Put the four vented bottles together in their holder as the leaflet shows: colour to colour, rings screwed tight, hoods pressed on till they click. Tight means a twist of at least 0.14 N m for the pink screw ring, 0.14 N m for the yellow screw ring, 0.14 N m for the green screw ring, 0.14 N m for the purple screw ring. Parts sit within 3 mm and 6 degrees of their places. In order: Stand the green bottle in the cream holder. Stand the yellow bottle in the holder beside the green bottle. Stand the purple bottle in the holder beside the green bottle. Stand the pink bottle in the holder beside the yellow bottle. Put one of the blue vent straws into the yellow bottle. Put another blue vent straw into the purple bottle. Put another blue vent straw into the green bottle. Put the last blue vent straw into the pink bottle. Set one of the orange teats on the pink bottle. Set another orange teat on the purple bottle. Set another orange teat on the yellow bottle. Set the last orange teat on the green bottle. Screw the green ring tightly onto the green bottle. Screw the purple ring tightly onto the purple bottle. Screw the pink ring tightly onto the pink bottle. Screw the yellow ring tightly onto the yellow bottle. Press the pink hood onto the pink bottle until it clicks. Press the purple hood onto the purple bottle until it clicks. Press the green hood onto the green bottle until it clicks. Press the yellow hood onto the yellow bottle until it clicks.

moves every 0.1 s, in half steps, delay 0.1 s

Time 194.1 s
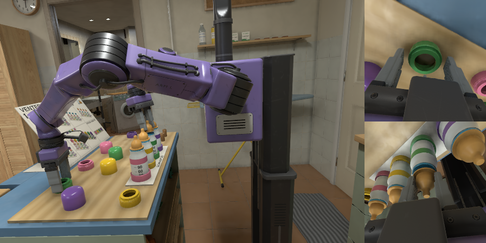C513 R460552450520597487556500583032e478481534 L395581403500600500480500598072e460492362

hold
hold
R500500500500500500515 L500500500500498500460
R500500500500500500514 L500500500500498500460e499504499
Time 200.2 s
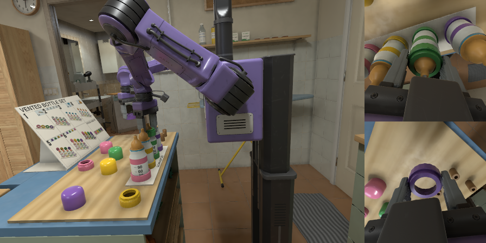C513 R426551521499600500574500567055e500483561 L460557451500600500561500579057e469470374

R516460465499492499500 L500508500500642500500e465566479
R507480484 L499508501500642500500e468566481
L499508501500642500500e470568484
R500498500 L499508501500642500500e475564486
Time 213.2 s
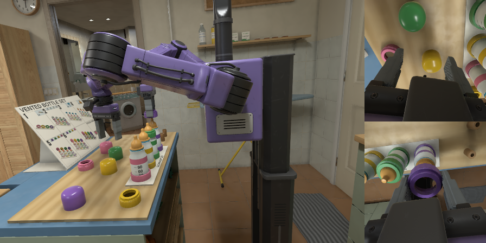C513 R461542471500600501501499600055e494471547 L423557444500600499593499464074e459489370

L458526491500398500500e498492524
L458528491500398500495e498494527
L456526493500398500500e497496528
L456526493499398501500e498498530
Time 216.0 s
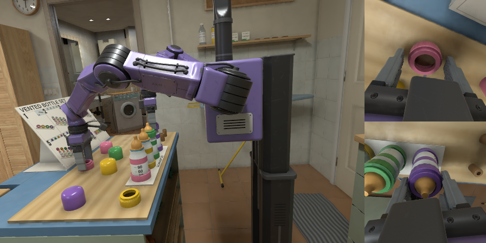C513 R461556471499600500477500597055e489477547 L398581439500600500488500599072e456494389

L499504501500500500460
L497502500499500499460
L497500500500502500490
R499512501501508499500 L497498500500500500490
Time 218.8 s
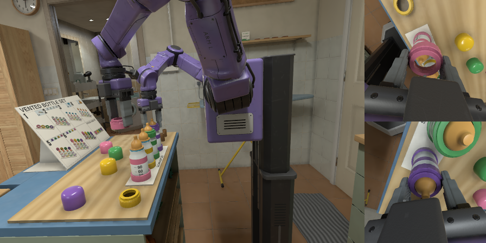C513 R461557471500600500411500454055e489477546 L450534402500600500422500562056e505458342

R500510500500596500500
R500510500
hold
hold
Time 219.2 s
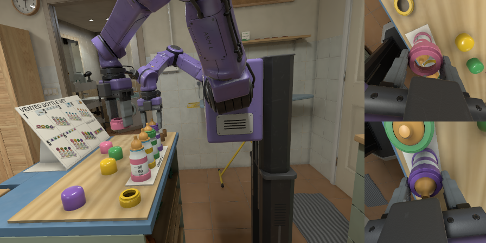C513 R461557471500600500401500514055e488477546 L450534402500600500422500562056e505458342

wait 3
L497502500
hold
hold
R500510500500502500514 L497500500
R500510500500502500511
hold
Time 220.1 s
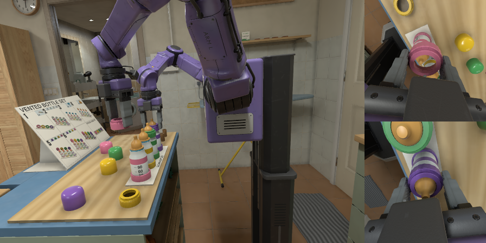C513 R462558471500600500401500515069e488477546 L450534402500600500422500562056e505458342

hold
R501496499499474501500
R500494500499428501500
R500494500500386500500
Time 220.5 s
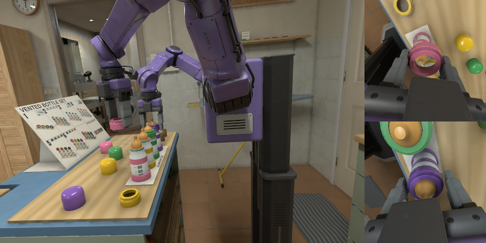C513 R461558471500600500401500513066e488477546 L449534402500600500422500562056e505458342

R500496500500366500500
R500498500500362500500
R500498500500360500500
R500500500500360500500
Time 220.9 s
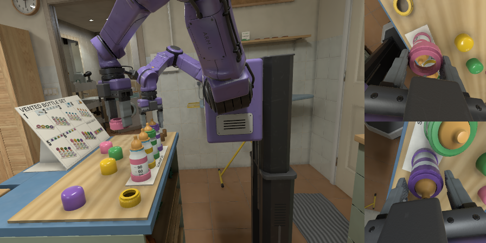C513 R461557471500600500418500443066e488477547 L449534402500600500422500562056e505458342

R500500500500360500500
R500500500500360500500
R500500500500360500500
R500500500500360500500
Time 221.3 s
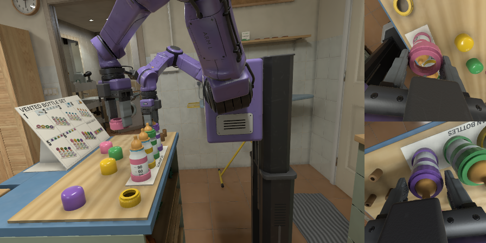C513 R461557471500600500489500401066e488478547 L449534402500600500422500562056e505458342

R500500500500360500500
R500500500500360500500
R500500500500360500500
R501500501500360500500
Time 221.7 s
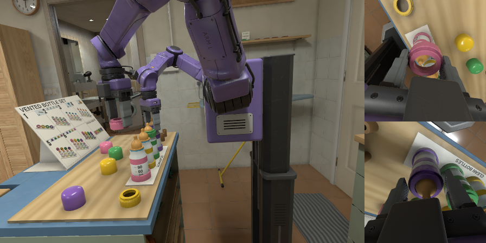C513 R461557471500600500567500426066e488478546 L449534402500600500422500562056e505458342

R501500501500360500500
R500500500500360500500
R500500500500360500500
R500500500500360500500
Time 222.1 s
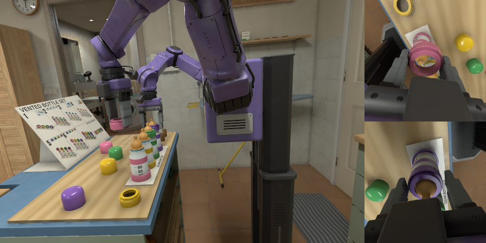C513 R461557471500600500600500502066e488478547 L449534402500600500422500562056e505458342

R500500500500360500500
R500500500500360500500
R500500500500358500500
R500500500500358500500
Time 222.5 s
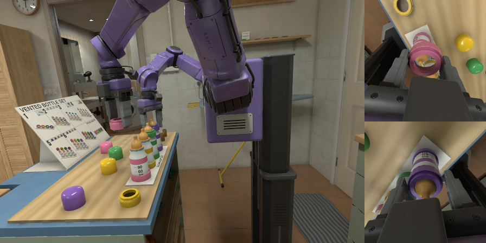C513 R461557471500600500564500577066e488478547 L449534402500600500422500562056e505458342

R500500500500360500500
R500500500500386500500
R500500500500432500500
hold
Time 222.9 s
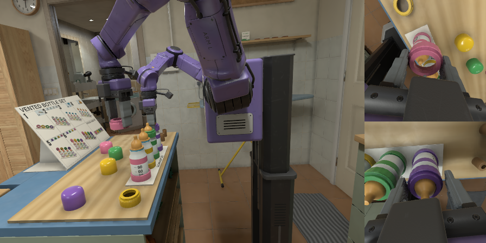C513 R461557471500600500481500598066e488478547 L449534402500600500422500562056e505458342

hold
R500500500500500500500
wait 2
R500500500500500500460
R500500500500500500460
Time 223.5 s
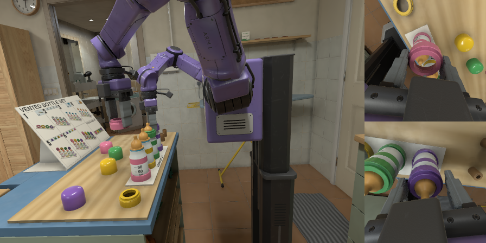C513 R461557471500600500475500597066e488478547 L449534402500600500422500562056e505458342

R500500500500500500460
R500500500500500500490
R500502500500526500490
R500506500500570500490
R501508501500612500500
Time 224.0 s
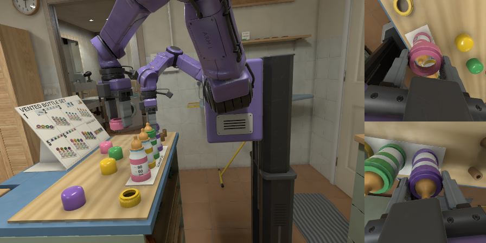C513 R461557471500600500478500598056e488478547 L449534402500600500422500562056e505458342

R501508501500634500500e499498496
R501510501500640500500e499498496
R500510500499642499500e499498496
R500512500499642499500e496504499
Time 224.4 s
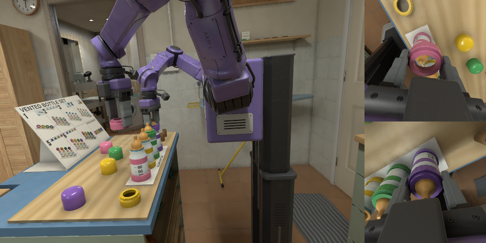C513 R461557471499600500548500588056e488477546 L450534402500600500422500562056e504458342

R500512500499642499500
R500512500500642500500
R500514500500642500500
R501514501500640500500
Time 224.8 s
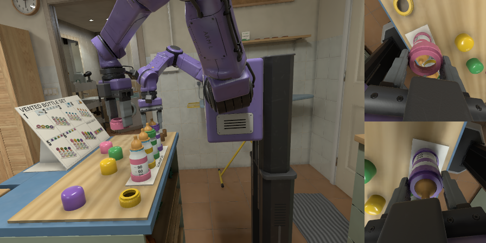C513 R461558471500600500598500521056e488477546 L450534402500600500422500562056e504458342

R501514501500640500500
R501516501500640500500
R499516501499642499500
R499516501499642499500
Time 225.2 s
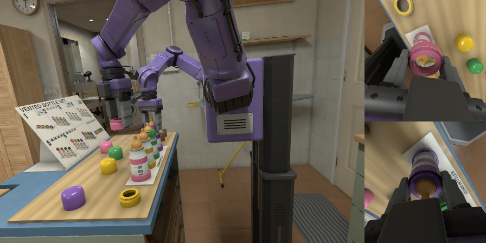C513 R461558471500600500574500432056e488478546 L450534402500600500422500562056e504458342

R499518501500642500500
R501518501500642500500
R501518501500640500500
R501518501499640499500
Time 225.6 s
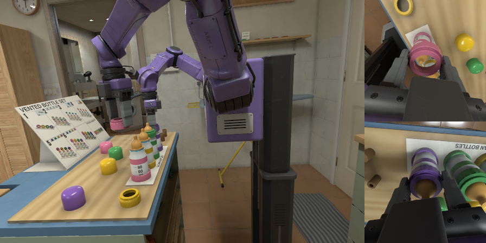C513 R461558471499600500508500400056e488478547 L450534402500600500422500562056e504458342

R500518503500640497500
R500518503500642497500
R501518501500642497500
R501516501499642499500e497504497
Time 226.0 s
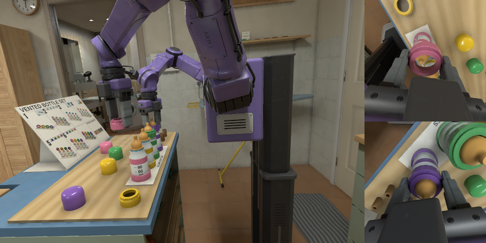C513 R461558471499600500431499428056e487479547 L450534402500600500422500562056e504458342

R501516501499642499500
R499516501499618499500
R499516501500574497500
hold
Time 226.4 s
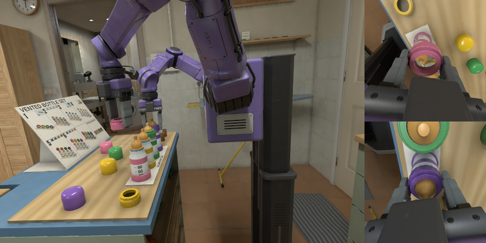C513 R462558471499600500400499502056e488479547 L450534402500600500422500562056e505458342

hold
hold
R500508503
R500502503
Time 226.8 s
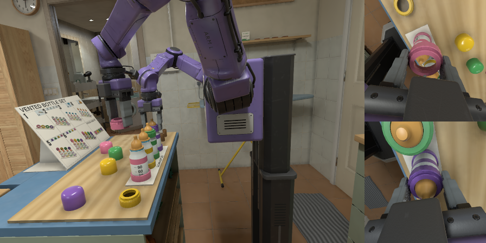C513 R461558471500600500401500515056e487479547 L450534402500600500422500562056e505458342

R500500503
R500500503500500500514
R501500501501500501510
hold
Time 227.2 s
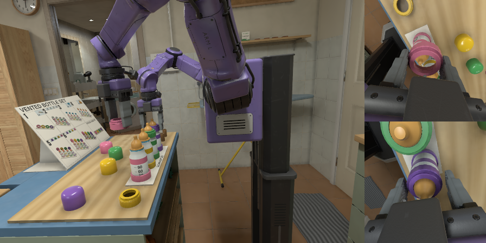C513 R461558471500600499401500515070e488479547 L449534402500600500422500562056e505458342

hold
R500498500 L501502501
R500486500 L507508507500494500500e496502499
R499468501500498500500 L514516514500484500500e492502500
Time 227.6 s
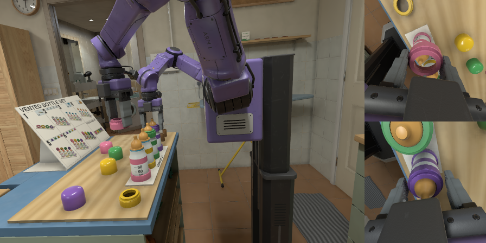C513 R462558471500600500401500515066e488479547 L450534402500600500422500562056e505458342

R496436501500490500500 L527528530500470500500e484504501
R492412500500480500500 L535536538500462500500e480504506
R483404500500456500500 L535536538500464500500e483500511
R473414501500434500500 L527528530501472501500e490496513
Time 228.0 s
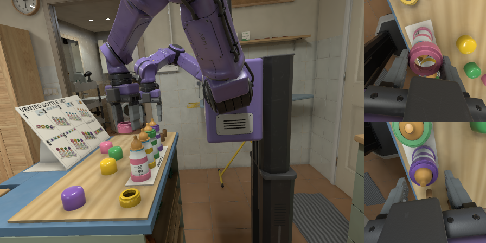C513 R461547471499600500400499508066e491476548 L454539407500600499412501548056e502459343

R463440503501412499500 L514516517501484501500
R460466503501400499500
R458490502501394499500
R456502504500392500500
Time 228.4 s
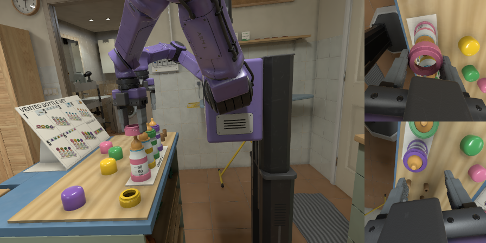C513 R455536472500600500410500457066e492472546 L457542410500600500408500539056e501458345

R456510504500392500500
R456512504499392501505
R458514502500392500500
R456512504500392500503
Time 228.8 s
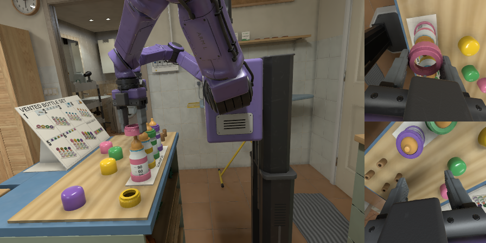C513 R447538472500600500455500411071e490473544 L457542410500600500408500539056e501458345

R456512504501392501500
R456512504499392501500
R458512502499392501500
R459512504499392501503
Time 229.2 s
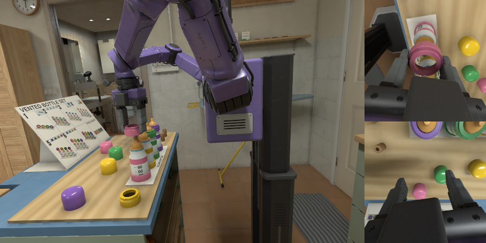C513 R439540473500600500519500402069e487475542 L457542410500600500408500539056e501458345

R459512504500392500500
R458512505500392500500
R456512504500392500500
R456512504499392501500
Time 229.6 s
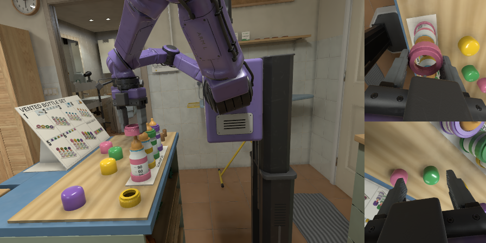C513 R432542474501600500575499434072e484477539 L457542410500600500408500539056e501458345

R456512504499392501500
R458512502500392503500
R458512502501392501500
R458512502501392501500
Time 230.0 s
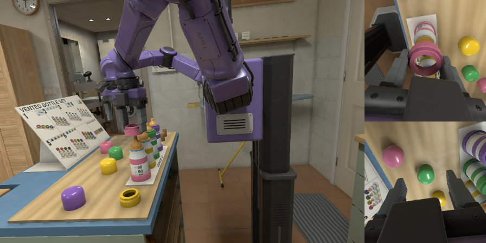C513 R424544474500600500600500494072e480479536 L457542410500600500408500539056e501458345

R458512502500392500500
R456512504500392500500
R459510504500396500500
R462512504500404500500
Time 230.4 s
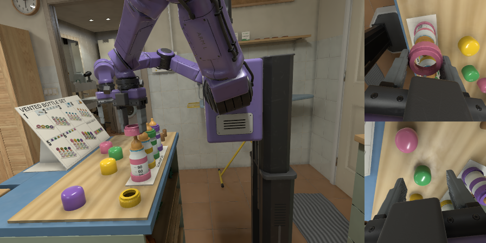C513 R416546475500600500583500556072e477481533 L457542410500600500408500539056e501458345

R472508503500426500500
R479506501500448500500
R490502501499472501500
hold
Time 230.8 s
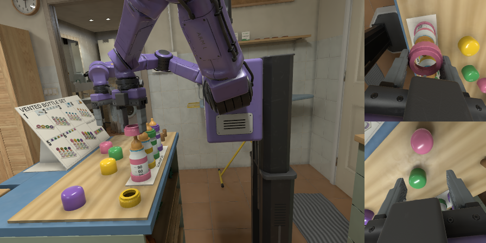C513 R411548475501600500552500586072e475483530 L457542410500600500408500539056e501458345

hold
hold
hold
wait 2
L501498501
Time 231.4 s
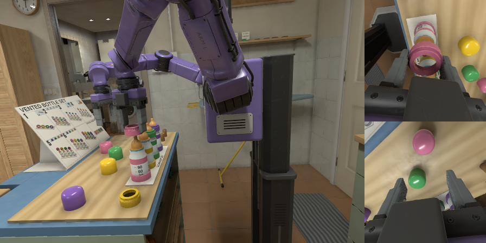C513 R411548476500600500549500587072e475484530 L457542410500600500408500539056e501458345

hold
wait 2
L501508499501498499500
L501520499
L501538499
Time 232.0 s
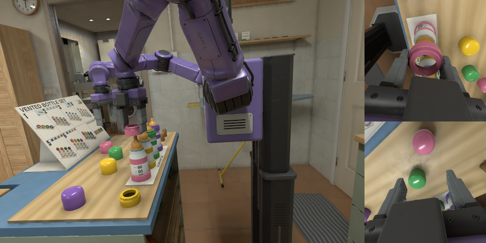C513 R411548476500600500549501587072e475484530 L457542410500600500408500538056e501458345

L501552499500498500500
L503562500e470508510
L501562501e469510508
L500550500e472510508
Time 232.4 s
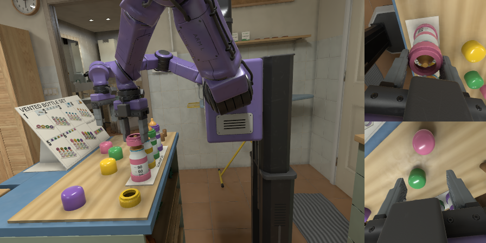C513 R411548476500600500549501587072e475483530 L457551410501600500407501537056e498458346

L500536500500506500500e479510504
L500518500500546500500e480524486
L501512499500592500500e476542467
L500512497500628500500e471556456
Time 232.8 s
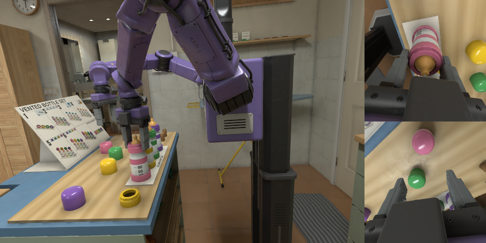C513 R412548476500600499549501587072e475483530 L457556410500600500413500550056e494460346

L499512496501638499500e471560456
R497502497 L499510499500640500500e471560462
L499510499500642500500e473560464
L499510499500642500500e476556473
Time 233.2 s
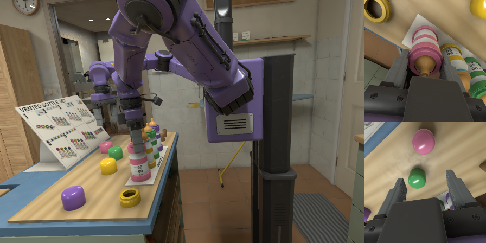C513 R412548475500600500549501587072e475484530 L457556410500600500477500597056e489470339

L497510500501642499500e480554474
L497510500501640499500e482552479
L497510500500642500500e482550481
L497510500500642500500e483546483
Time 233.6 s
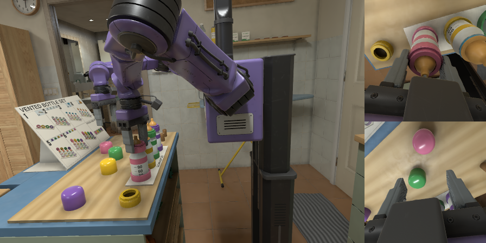C513 R412548475500600500549501587072e475484530 L457557410500600500558500581056e486479334

L499510501500642500500e483544486
L500510500500642500500e486542489
L500510500500642500500e487540490
L500510500500642500500e490540490
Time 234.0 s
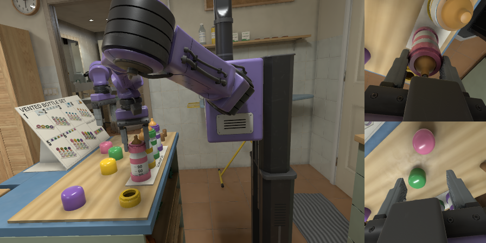C513 R411548475500600500549501587072e475483530 L457557410500600500600500498055e483487331

L500510500499640499500e489538491
L500510500499640499500e489536494
L500510500500642500500e492532494
L500510500501642499500e493534493
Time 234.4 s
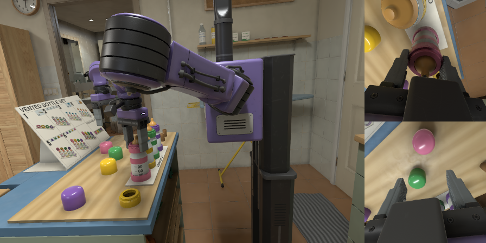C513 R411548476500600500549501587072e475484530 L457557410500600499573500431055e482492330

L500510500501642499500e493536493
L500510500500642500500e493536493
L500508500500642500500e494534491
L501508499500642500500
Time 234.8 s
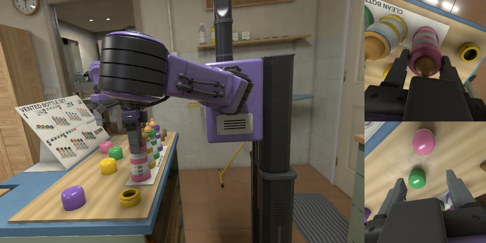C513 R411548475500600500549501587072e475484530 L457557410500600500496500400055e480497330

L501508499501634499500
L501508499501594499500
L501508499501548499500
hold
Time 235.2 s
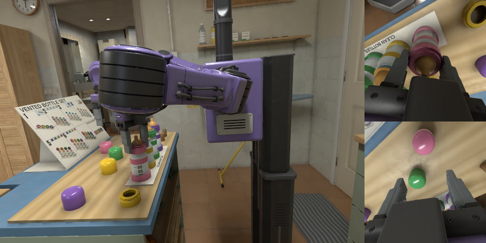C513 R411548476500600500549501587072e475484530 L457557410500600500432500427055e480501329

hold
hold
L501508499500502500514
L501508499500502500511
hold
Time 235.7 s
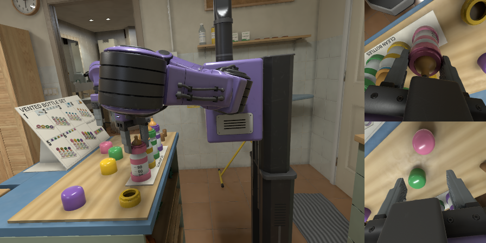C513 R411548476500600500549501587072e475484530 L457558410500600500430500429067e480501329

hold
L500496500500474500500
L500494500500428500500e503488500
L500492500500386500500
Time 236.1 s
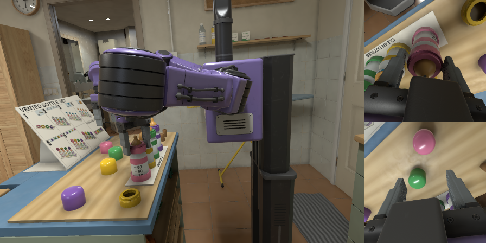C513 R411548475500600500549500587072e475484530 L457558410500600500431500427066e480502329

R500500500 L500494500500366500500
L500498500500360500500e506472503
L500500500500360500500
L500500500500360500500
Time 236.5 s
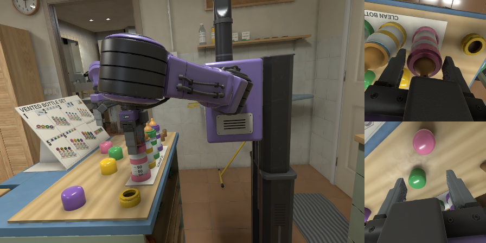C513 R411548475500600500549500587072e475484530 L457557410500600500498500400066e481497329

L500500500500360500500e506472506
L500498500500360500500
L501498501500360500500
L500500500499360499500e507466510
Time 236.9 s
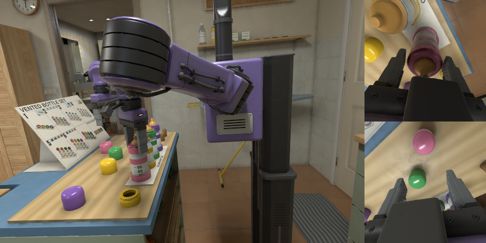C513 R411548475500600500549500587072e475483530 L457557410500600500581500441066e482491330

L500500500499360499500
L500500500500360500500e508472509
L500498500500360500500
L501500501500360500500
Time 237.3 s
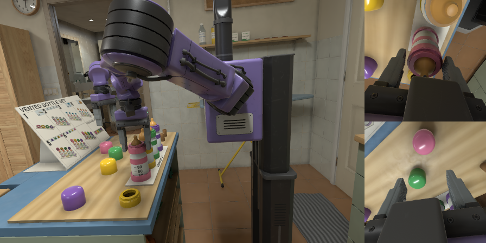C513 R411548476500600500549500587072e475484530 L457557410500600500599500512066e483486332

L500500500500360500500e511458517
L500500500500360500500
L500500500500360500500e514460517
L500500500500360500500
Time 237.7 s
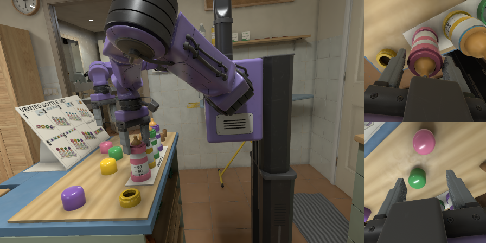C513 R411548475500600500549500587072e475483530 L457557410500600500556500583066e486479334

L500500500499360499500e517454526
L500498500500360500500
L501498501500362500500e521448533
L500498500500362500500
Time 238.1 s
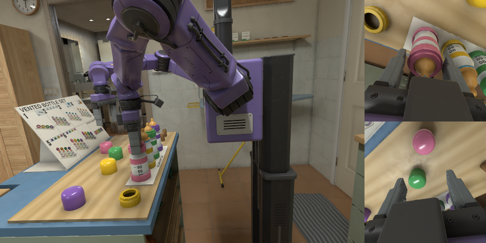C513 R411548475500600500549500587072e475484530 L457557410500600500465500594066e490468340

L501500499500360500500e525446543
L500500500500386500500
L500500500500430500500
hold
